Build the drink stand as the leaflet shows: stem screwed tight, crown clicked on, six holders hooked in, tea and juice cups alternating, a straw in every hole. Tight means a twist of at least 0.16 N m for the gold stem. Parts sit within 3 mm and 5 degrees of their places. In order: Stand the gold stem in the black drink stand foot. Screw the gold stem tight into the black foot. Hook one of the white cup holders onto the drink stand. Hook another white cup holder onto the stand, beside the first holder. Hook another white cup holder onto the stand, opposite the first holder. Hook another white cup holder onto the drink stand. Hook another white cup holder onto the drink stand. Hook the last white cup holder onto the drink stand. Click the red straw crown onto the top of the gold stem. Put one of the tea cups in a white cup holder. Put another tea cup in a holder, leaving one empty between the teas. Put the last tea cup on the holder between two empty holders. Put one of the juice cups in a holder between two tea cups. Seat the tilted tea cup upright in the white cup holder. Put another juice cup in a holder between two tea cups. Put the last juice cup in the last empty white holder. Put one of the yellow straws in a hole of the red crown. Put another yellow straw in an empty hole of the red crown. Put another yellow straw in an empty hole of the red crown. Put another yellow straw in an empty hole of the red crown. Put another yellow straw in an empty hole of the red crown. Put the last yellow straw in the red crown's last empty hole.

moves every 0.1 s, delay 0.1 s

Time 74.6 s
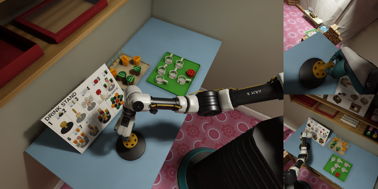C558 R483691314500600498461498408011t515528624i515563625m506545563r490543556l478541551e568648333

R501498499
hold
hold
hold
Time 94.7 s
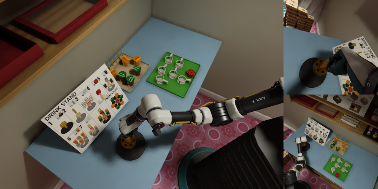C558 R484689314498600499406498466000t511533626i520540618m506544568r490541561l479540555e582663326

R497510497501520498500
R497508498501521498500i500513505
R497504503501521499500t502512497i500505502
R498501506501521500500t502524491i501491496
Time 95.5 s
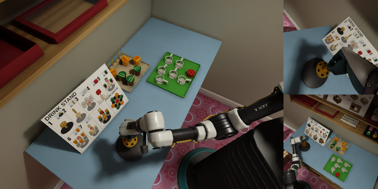C558 R483691311500600499402500521000t511536626i519541620m506544567r490541559l478540554e584664314

R501501507501521500500i505481488m500501498l500501498
R501501507501521500500t508539483m500501498
R501501507501521500500r500501499l500501499
R501501508501521500500i504482489
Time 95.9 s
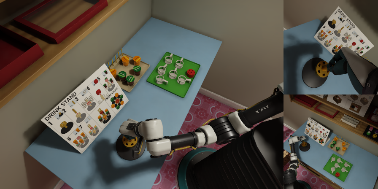C558 R483691311500600499412500547000t509536625i519539620m506545564r490542557l478541552e582662309

R501501508501521500500
R500500507501521500500
R500500507501521500500
R500500507501520500500t510535484i503485490
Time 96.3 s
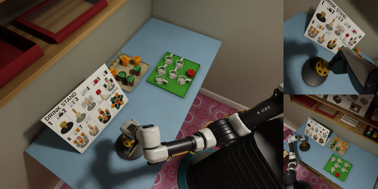C558 R483692312500600499429501570000t508540624i520535619m506545563r490543556l478542551e579658305

R500500507501520500500
R500499507501521500500
R500499507501521500500
R500499507501521500500
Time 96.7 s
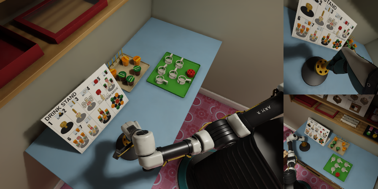C558 R483692311500600499451501587000t508541624i520534619m506545563r490543556l478542551e575653302

R500499507501521500500
R500499507501520500500
R500499507501514500500
R500498507500507500500
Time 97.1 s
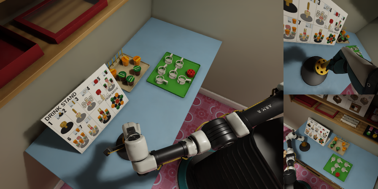C558 R483692311500600500477500597000t508542624i520533618m506545563r490543556l478542551e569645300

hold
R500498508
hold
R501498501500500500500
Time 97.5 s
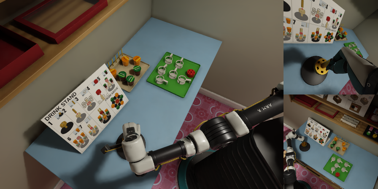C558 R483692311500600499482501598000t508543624i520533618m506545563r490543556l478542551e567642300

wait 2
R500497505
Ri503488491
Rt509525488i502493495m500500501
Rt507506496i499512504m500499505r500498504l501498502
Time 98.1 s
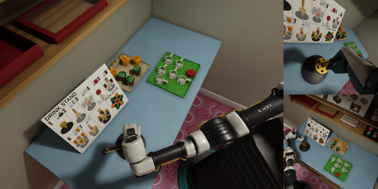C558 R483692310501600498482502598000t508545623i520532617m506545563r490543556l478542551e567642299

Rt506482500i497531508m500498508r500497508l501498506
Rt505477501i496542509m500500506r500499506l501498507
Rt504476502i496546510m500500506r500500503l500499505
Rt505485501i496544507r500500502
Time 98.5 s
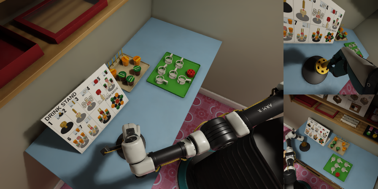C558 R482691310500600499482501598000t509534622i519541618m506543570r490540563l479540557e567642299

Rt502495500i495544505l500500501
Ri494544503r500500502l500500501
Ri494542502
Ri494538501
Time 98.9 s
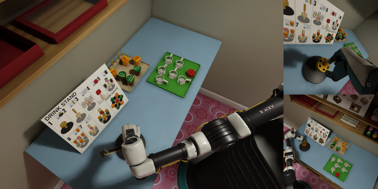C558 R482689309499600500481500598017t514520624i517561622m507544574r490540565l478539559e567641299

R504513512500492498500t500501500i495534499
R504514514499477498500i496529498
R505514515499464498500t501501501
R504503509498453499500i502492501
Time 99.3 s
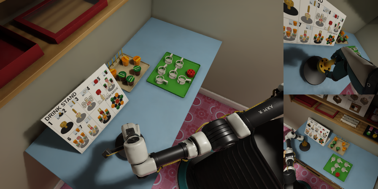C558 R482691311500600501469499595033t514520624i512594624m507543572r490541565l478539559e570646300

R503499502499446500500i504477502
R502497498500443501500i503477502m500500501
R501498497500442501500i502486500
R500498499500442500500
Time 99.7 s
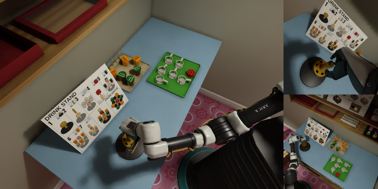C558 R483692314501600500415501553025t515521625i514579626m507543574r490541565l478539559e582661309

R500499500500442500500
R501499500499442500500i500499500
R501499500499442500500
R501499500499442499500m499501501
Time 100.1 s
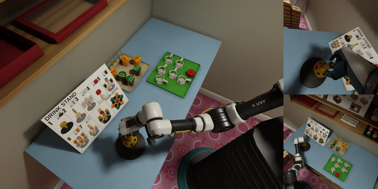C558 R483692313500600501403500476022t515521625i515573625m507543574r490541565l478539559e583664323

R501499499499444499500
R502498499499459500500
R502497499499480500500
hold
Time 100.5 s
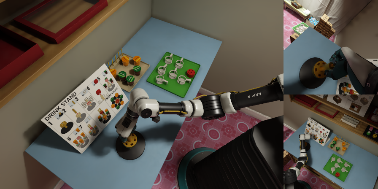C558 R482692313499600501443500418022t515521625i515573625m506544574r490541565l478539559e573654332

hold
hold
R501499500
Rt500502500i500498500
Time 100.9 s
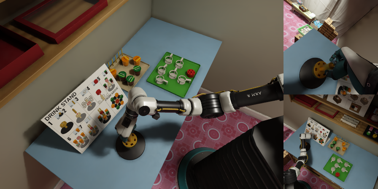C558 R483692313500600500447500416022t515521625i515573625m506544574r490541565l478539559e572654333

R500499501t500505499i500496499m500500499
R500500502t500502500i500499500m501500500
R500499503t500504499i500497499
Rt500499500i500501500
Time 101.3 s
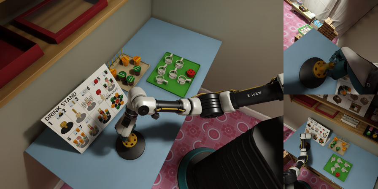C558 R482692314500600500446500416018t515524624i516570625m506544574r490541565l478539559e572653333

Ri499500500
hold
hold
Rt500504500i500496500
hold
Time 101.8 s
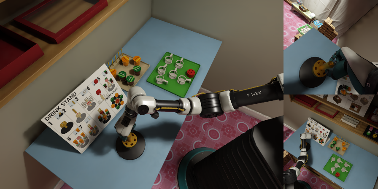C558 R482692315500600500446500416018t515524624i515570625m507544574r490541565l478539559e572653333

Rt500504500i500496500
Rt500504500i500496500
Rt500499500i500496500
Rt500501500i500499500
Rt501513497i502489497m499500498r500500499l501500499
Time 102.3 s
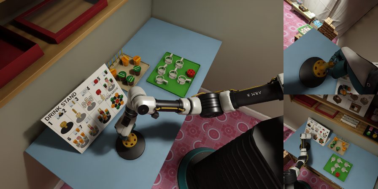C558 R482692315500600500446500416013t515527624i515566625m507544574r490541565l478539559e572653333

Rt502525492i504478492m500500497r500500497l501500497
Rt503531488i505472488m500500497
Rm500500497r500500497l501500497
R502498499500502500500t503530488i505472488m500500497r500500497l500500498
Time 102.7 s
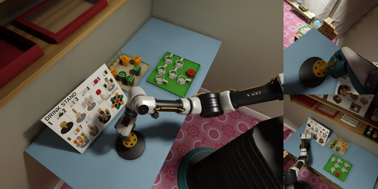C558 R482692315500600500446500416009t516530624i516564625m507544571r491541563l479539557e572653333

R502498498500509500500m500500497l500500498
R501498499500516500500m500500497r499500497l500500498
R501498499500520500500
R501498499500521500500t506530488m500500497r500501497l500501498
